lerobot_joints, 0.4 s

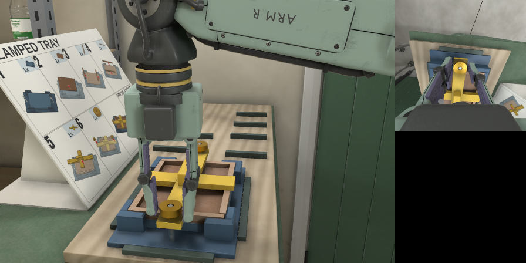R joints -46 108 84 80 73 99 70, 794 40 86, 0 0 -100, 96 -27 0, 35. Torso joints 585. Base. Camera 839 457 326, -18 -93 -33, -98 20 -2
{"j1.pos": -46.0, "j2.pos": 107.8, "j3.pos": 84.1, "j4.pos": 79.8, "j5.pos": 73.1, "j6.pos": 98.8, "j7.pos": 69.8, "grip.pos": 29, "t1.pos": 585.5, "forward.pos": 0.0, "left.pos": 0.0, "turn_left.pos": 0.0}

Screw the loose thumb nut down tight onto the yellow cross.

{"j1.pos": -46.4, "j2.pos": 112.3, "j3.pos": 89.3, "j4.pos": 79.9, "j5.pos": 67.9, "j6.pos": 94.4, "j7.pos": 13.8, "grip.pos": 29, "t1.pos": 585.3, "forward.pos": -0.2, "left.pos": 0.0, "turn_left.pos": 0.0}
